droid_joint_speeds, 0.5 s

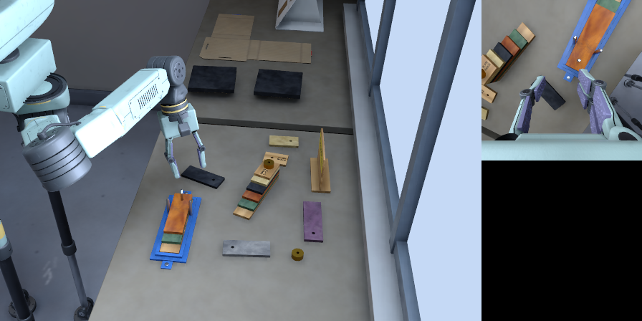R joints 62 111 -70 137 -75 93 139, 564 40 104, 21 -13 -97, -85 -51 -11, 58. Torso joints 562. Base. Camera 885 -1007 971, -14 77 -62, 98 19 2

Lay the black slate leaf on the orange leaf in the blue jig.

[-0.88, 0.09, -0.48, 0.13, -0.62, 0.30, -0.33, 0.52, 0.000, 0.000, 0.000, 0.000]
